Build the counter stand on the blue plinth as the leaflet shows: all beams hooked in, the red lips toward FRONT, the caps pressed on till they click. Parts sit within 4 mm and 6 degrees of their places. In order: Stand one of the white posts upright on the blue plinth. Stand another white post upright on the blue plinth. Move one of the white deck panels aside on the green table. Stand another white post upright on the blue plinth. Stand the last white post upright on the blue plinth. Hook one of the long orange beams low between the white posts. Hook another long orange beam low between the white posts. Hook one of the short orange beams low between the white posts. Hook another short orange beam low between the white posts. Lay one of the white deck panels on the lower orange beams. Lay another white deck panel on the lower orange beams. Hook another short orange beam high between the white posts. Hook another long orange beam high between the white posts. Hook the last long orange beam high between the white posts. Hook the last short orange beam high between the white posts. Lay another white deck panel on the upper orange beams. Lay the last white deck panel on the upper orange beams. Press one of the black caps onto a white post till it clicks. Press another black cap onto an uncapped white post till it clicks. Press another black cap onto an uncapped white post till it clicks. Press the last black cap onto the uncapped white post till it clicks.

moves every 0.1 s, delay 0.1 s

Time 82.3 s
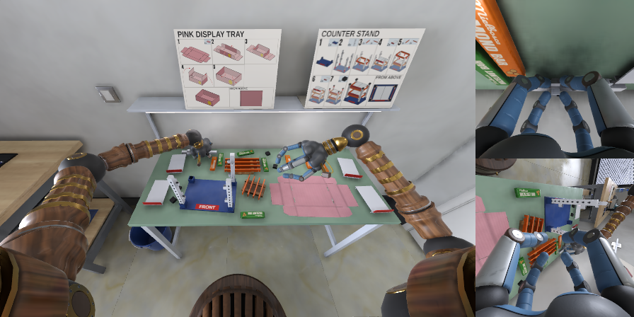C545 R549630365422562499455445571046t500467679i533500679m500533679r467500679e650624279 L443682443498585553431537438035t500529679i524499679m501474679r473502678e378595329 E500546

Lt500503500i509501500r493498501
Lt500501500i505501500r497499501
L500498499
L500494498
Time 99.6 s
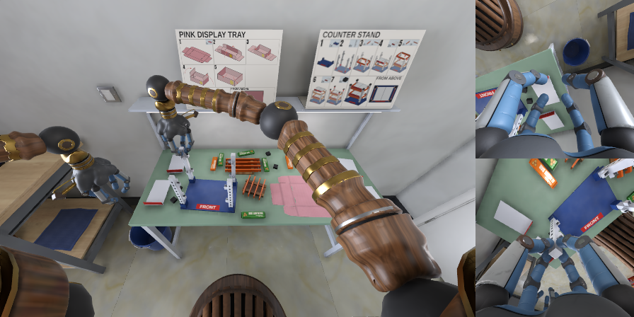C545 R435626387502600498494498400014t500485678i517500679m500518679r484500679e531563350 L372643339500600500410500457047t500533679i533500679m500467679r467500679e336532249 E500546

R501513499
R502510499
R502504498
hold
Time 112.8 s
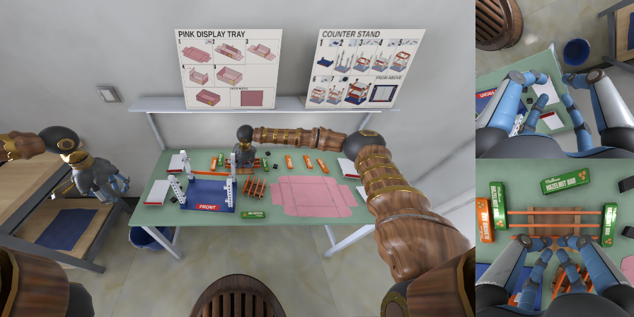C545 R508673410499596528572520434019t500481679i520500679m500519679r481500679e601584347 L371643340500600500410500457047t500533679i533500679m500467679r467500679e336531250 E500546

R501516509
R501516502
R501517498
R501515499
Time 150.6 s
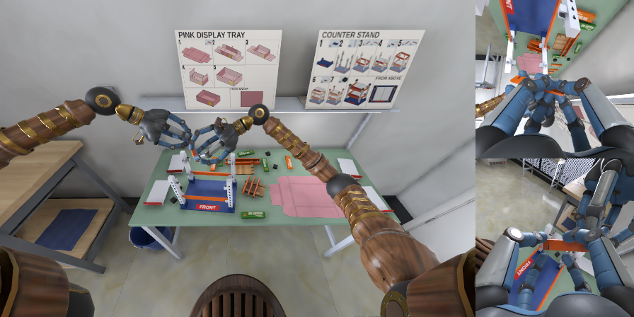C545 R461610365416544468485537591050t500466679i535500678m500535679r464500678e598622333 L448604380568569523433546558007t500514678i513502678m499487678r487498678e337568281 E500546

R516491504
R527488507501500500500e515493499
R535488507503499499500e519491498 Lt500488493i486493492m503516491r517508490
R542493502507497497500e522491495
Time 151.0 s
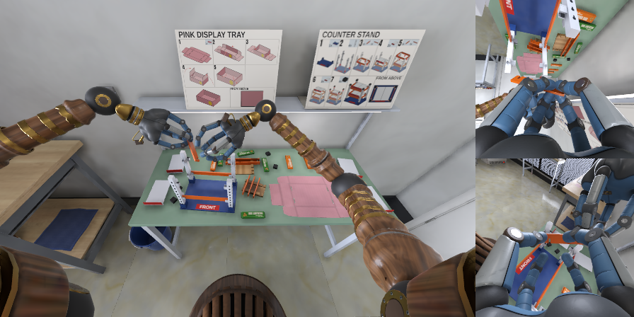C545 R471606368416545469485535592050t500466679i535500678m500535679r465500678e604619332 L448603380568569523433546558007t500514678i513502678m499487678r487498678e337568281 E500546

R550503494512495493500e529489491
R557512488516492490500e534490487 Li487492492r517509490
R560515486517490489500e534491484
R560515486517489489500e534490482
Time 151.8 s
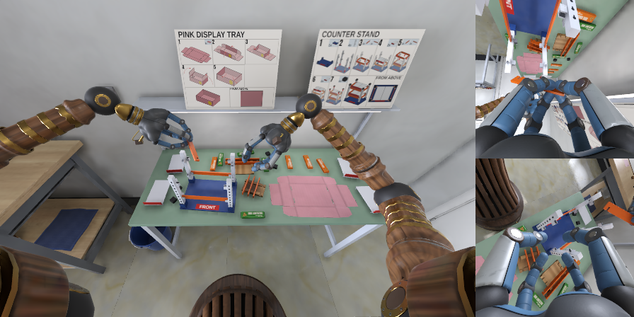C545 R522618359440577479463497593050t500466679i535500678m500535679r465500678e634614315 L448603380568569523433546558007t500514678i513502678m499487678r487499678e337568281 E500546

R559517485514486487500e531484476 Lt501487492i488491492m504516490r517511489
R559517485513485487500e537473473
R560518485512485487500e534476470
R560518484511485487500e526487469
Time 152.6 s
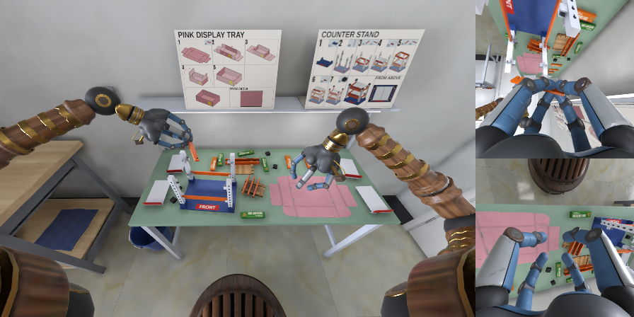C545 R574635348479597493423488562050t500466679i535500678m500535679r465500678e659604285 L448603380568569523433546558007t500514678i513502678m499487678r487499678e337568281 E500546

R557517485507484486500e517492462
R552516487506486487500e517484464
R541512489504489489500e518468471
R527508492502493493500e515464481
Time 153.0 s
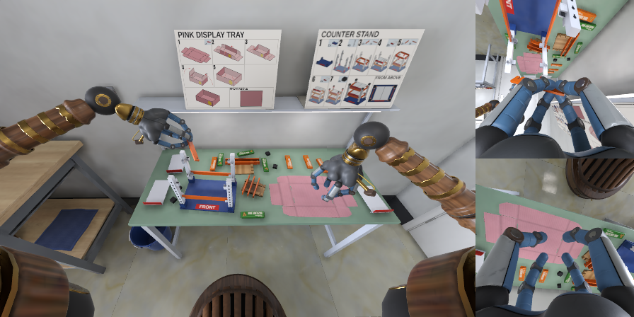C545 R597642343497600499410497544050t500466679i535500678m500535679r465500678e667597268 L448603380568569523433546558007t500514678i513502678m499487678r487499678e336568282 E500546

R512503496501497496500e508479492
hold
hold
R500499499500500500500 Lt501487492i488491493r517510490
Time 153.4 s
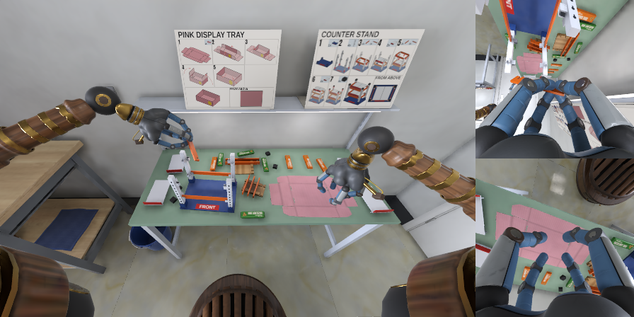C545 R600643342500600500409500541050t500466679i535500678m500535679r465500678e669591266 L448603380568569523433546558007t500514678i513502678m499487678r487499678e337568282 E500546

R500499499 L506498497499500501500t501486492m505516491
L518495496497500503500t501486492
L532499495495501505500t501486492e513476529
L546509493493501507500t501486492i487491493e521472541
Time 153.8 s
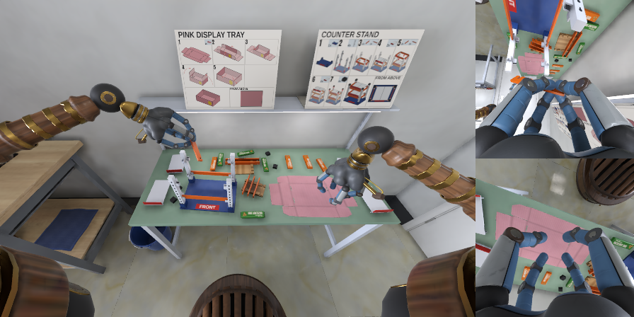C545 R600643342500600500409500541050t500466679i535500678m500535679r465500678e669591266 L455603379565573520431546556007t500514678i513502678m499487678r487499679e340562288 E500546

L555517491492500508500t501486491e529470548
L556521489492501509500t501486491i487491492r516511490e535472551
L554524487493501509500t501486491i487491492e539477550
L552527486493501510500t501486492e545481551
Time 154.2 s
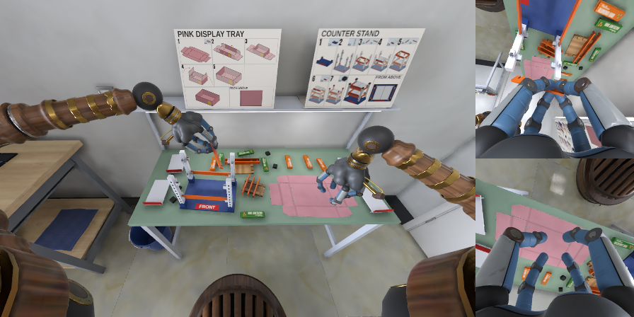C545 R600643342500600500409500541050t500466679i535500678m500535679r465500678e669591266 L479613375555583509426543551007t500514678i513502678m499487678r487499679e353550310 E500546

L550530484494502510500t501486492i488491493e549487549
L548531483494503510500t501486492e551492546
L547533483494504510500t501486491e555496544
L546535484495505510500t502486491e559501542
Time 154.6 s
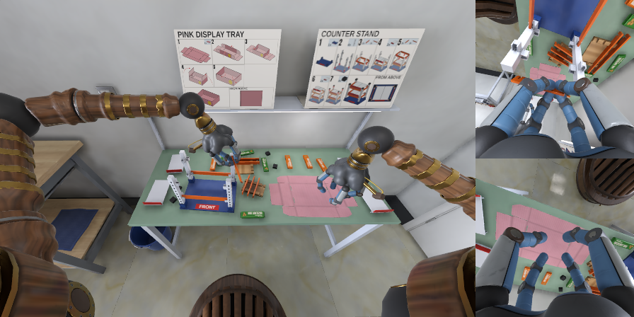C545 R600643342500600500409500541050t500466679i535500678m500535679r465500678e669591266 L500627368542591498422537551007t500514678i513502678m499487678r487499679e376545330 E500546

L545538485495506510500t502486491e562509539
L543539488495506510500t502486491e565514535
L543540491495506510500t502486491e568520531
L543540493495507510500t502486491m505516490e568525526
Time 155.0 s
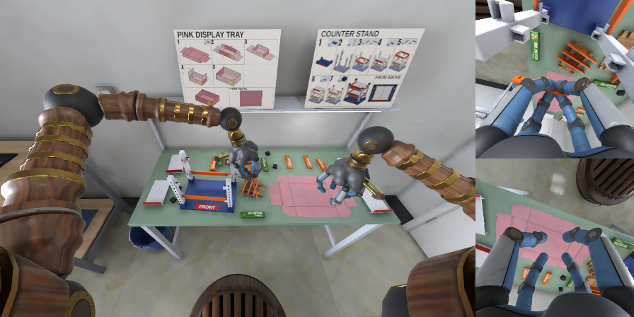C545 R600643342500600500409500541050t500466679i535500678m500535679r465500678e668591266 L520645363527595486422530555007t500514678i513502678m499487678r487499679e404551346 E500546

L543541494494508509500t502486491e572528521
L543541496494508508500t502486492
L543541497494507508500t502486492
L542541497494507508500t502486492e572536502
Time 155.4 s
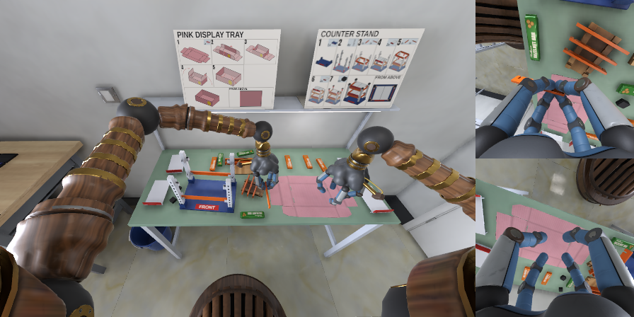C545 R600643342500600500409500541050t500466679i535500678m500535679r465500678e668591266 L539664361511596473425526561007t500514678i513502678m499487678r487499679e434566353 E500546

L537536498495507507500t502486491e569532497
L529528498496505505500t502486491e554526493
L519522498498503503500t502486491e539520493
L507518499t502486492e519514495
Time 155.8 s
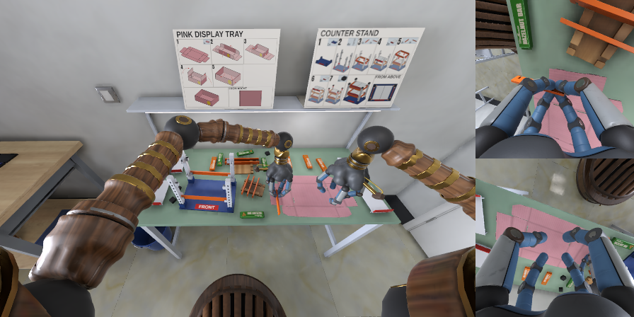C545 R599643342500600500409500541050t500466679i535500678m500535679r465500678e667591266 L552678360500594465429524566007t500514678i513502678m499487678r487499679e458577351 E500546

L500516499t502486492e508513498
L498511501t502486492e505509499
L499509499t502486492r515510491
L499505499t502486492
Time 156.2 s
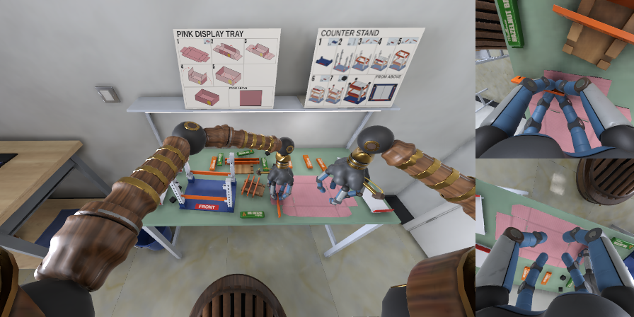C545 R600643342500600500409500541050t500466679i535500678m500535679r465500678e668591266 L552684361500594466429524566007t500514678i513502678m499487678r487499679e460580351 E500546

Lt502486492
L499502499t502487492m505517490
Lt502487492
Lt502487492
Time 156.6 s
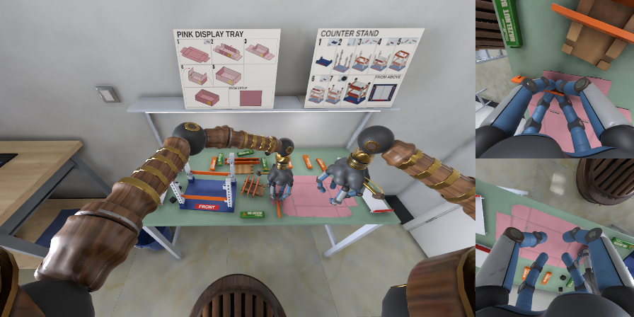C545 R600643342500600500409500541050t500466679i535500678m500535679r465500678e668591266 L552684361500594466429524566006t500513678i513502678m499487678r487498679e460580351 E500546

Lt502487492
L499502499500500498500t502487492
L498501499499500494500t502487492
L497500499499500492500t502487492
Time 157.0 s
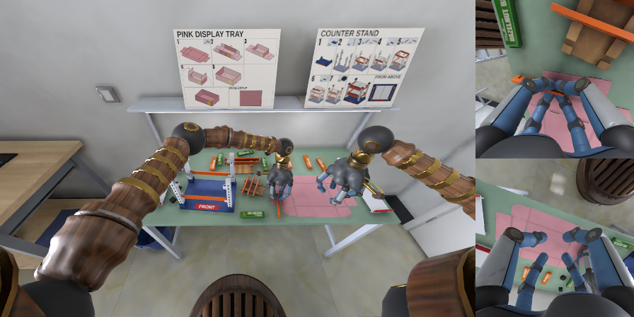C545 R600643342500600500409500541050t500466679i535500678m500535679r465500678e668591266 L552684361503594466429526566006t500513678i513502678m499487678r487498679e457581352 E500546

Lt502487492
Lt501493496i493496496m503510495r509504495
Lt500499500i499500500m500501500r501501500
Lt500501500i501500500m500499500r499500500
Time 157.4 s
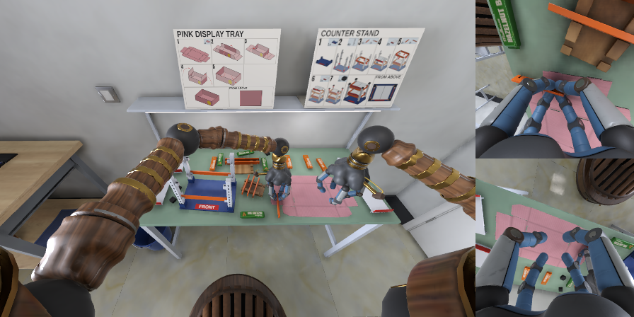C545 R600643342500600500409500541050t500466679i535500678m500535679r465500678e668591266 L552684361507594466431529566008t500513678i513502678m499486679r487497679e454582352 E500546

Lt500502500i502500500m500499499r499501500
Lt500503500i502499500m501499499r498501499
Lt500504500i503499500m501498499r498502499
Lt500511501i509499500m501491500r490502499
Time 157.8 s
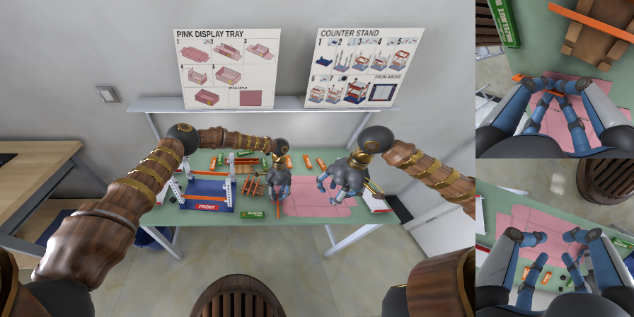C545 R600643342500600500409500541050t500466679i535500678m500535679r465500678e668591266 L552684361507594466431529566011t500514677i516502678m499484678r484497679e454582352 E500546

Lt500514502i511498500m501489500r488503500
Lt500515503i508499501m501492501r489503501
Lt500513504i503499501m500497501r494502501
L498495500t500503503i496499500m500504500r502501501
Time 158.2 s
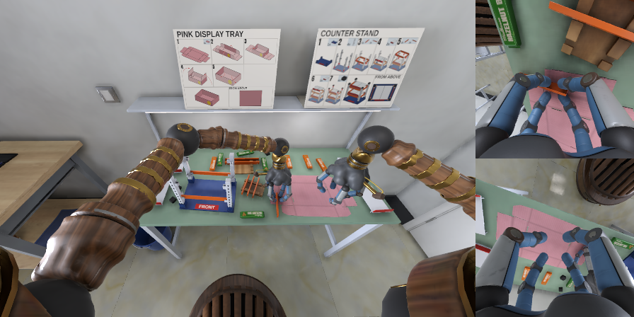C545 R600643342500600500409500541050t500466679i535500678m500535679r465500678e668591266 L552684361507594466431530566029t500523676i525501679m500474679r475500678e454582352 E500546

L498482500t500501503m500505500e499490501
L500472494505501501500t500498501i495500500m500505500e500476503
L505471481515503502500t500495500r505500500e504460503
Re500501500 L508477471522504503500t500499500i499500500r501500500e512453500
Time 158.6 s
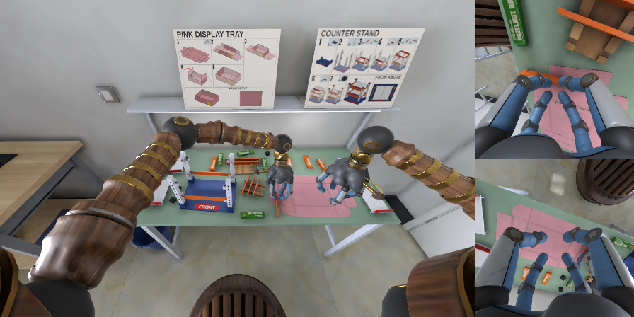C546 R600643342500600500409500541050t500466679i535500678m500535679r465500678e668591265 L553675357505597475432521570024t500523679i520500679m500480679r478500679e453571352 E500546

L508482471522504504500t500495498i492500496m500508496r508500496e519457497
L505489477517503503500t500498500i499500500m500501500r502500500e522468495
L502495489508501501500t500496498i495500497m500506497r506500497e512486497
L499498497502500500500t500493497i491500495m500509495r510500495
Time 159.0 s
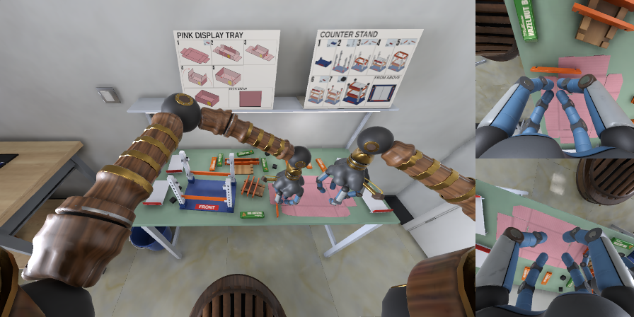C545 R599643342500600500409500541050t500466679i535500678m500535679r465500678e667591266 L555670350500600500434500575016t500519678i516500677m500483678r482500677e460556352 E500546

Lt500500501i503500501m500497501r498500501
hold
Lr493499504
hold
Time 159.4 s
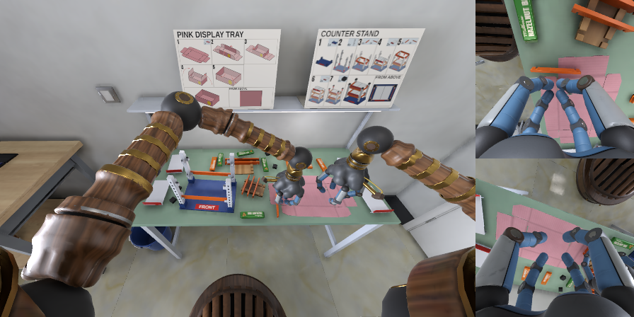C545 R600643342500600500409500541050t500466679i535500678m500535679r465500678e668591266 L555670350501600500434500575018t500519679i518500678m500482678r481500678e460556352 E500546

hold
Li501500501
L498499499
hold
hold
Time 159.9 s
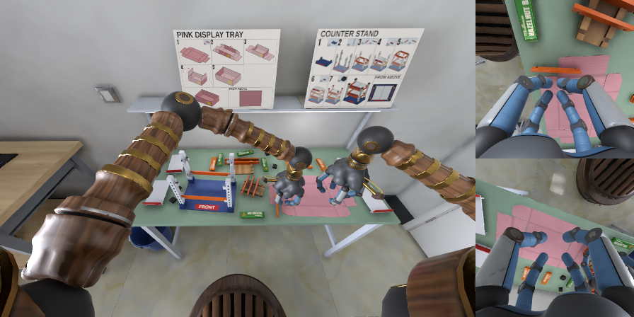C545 R600643342500600500409500541050t500466679i535500678m500535679r465500678e668591266 L555670350501600500434500575019t500519679i520500679m500481678r481500679e459556352 E500546

L494507500501501501500
L489514501502503501500
L488516501501503500500
L490514502501502499500
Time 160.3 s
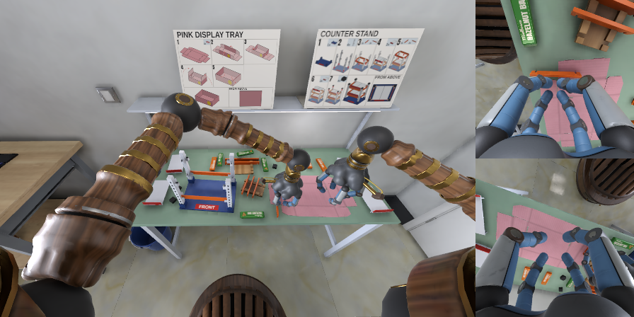C545 R600643342500600500409500541050t500466679i535500678m500535679r465500678e668591266 L552674350500600501436499577019t500519679i520500679m500481678r480500679e458559352 E500546

L494514501
L497515499e504510500
L499516499e508508499
L499516499e507509499
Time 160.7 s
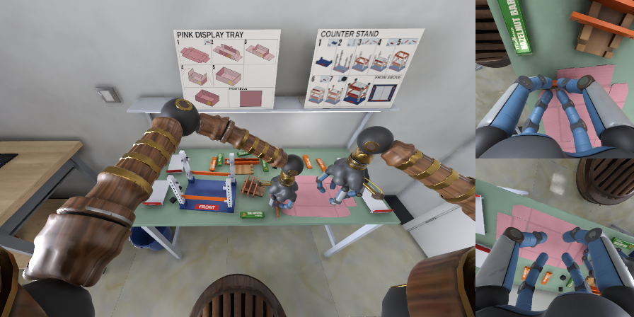C545 R600644342500600500409500541050t500466679i535500678m500535679r465500678e668592266 L551682351500600502437499578019t500519679i520500679m500481678r480500679e458563352 E500546

L499510498e502511500
Le501506500
hold
Lt500497500i497500500m500502501r503500500
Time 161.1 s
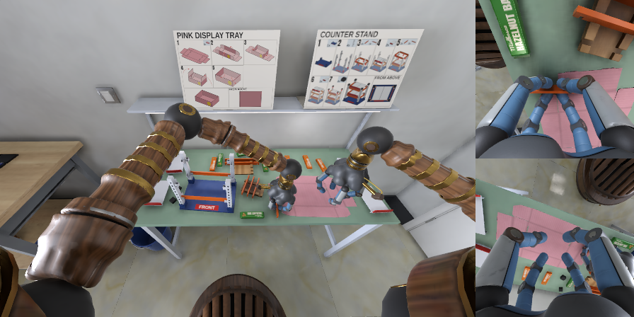C545 R600644342500600500409500541050t500466679i535500678m500535679r465500678e668592266 L550685351500600502437499577019t500519679i520500679m500481678r480500679e458565352 E500546

Lt500495500i495500500m500504501r505500500
Lt500495500i494500500m500505500r505500500
Li494500500m500506500r506500500
Li498500499m500503499r502500499
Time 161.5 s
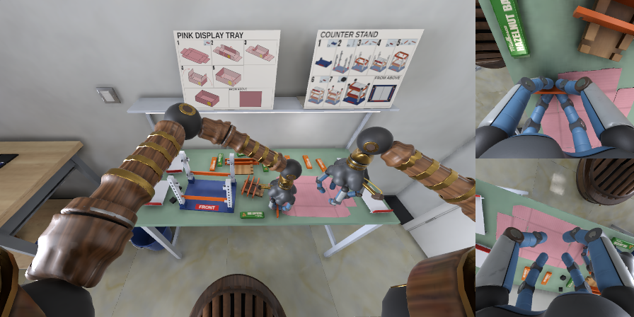C545 R600644342500600500409500541050t500466679i535500678m500535679r465500678e668592266 L551685351500600502437499578013t500516679i516500680m500483680r484499680e458565352 E500546

Lt500494497i492499495m501509495r509501495
Lt500489493i486499490m501515490r515501490
Lt500487492i482499489m501518489r518502489
Li484498490m502516490
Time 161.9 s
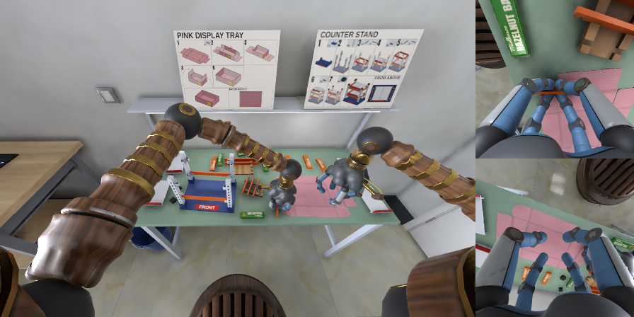C545 R600644342500600500409500541050t500466679i535500678m500535679r465500678e668592266 L551685351500600502437499578007t500513678i513502678m499487678r486498678e458565352 E500546

Lt500489494i485497492
Li486497492r516504491
Lm502515491
hold
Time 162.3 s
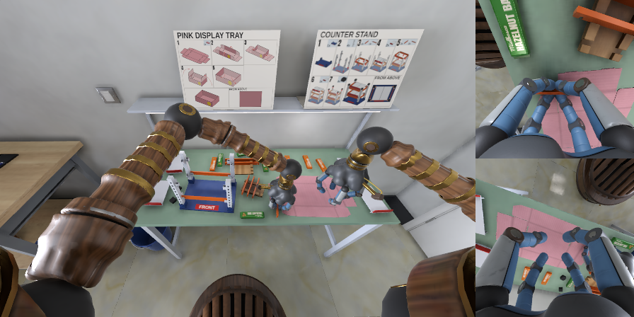C545 R600644342500600500409500541050t500466679i535500678m500535679r465500678e668592266 L551685351500600502437499578007t500513678i513502678m499487678r486498678e458565352 E500546

hold
Li486496491r516505490
L499499500
hold
L498499500
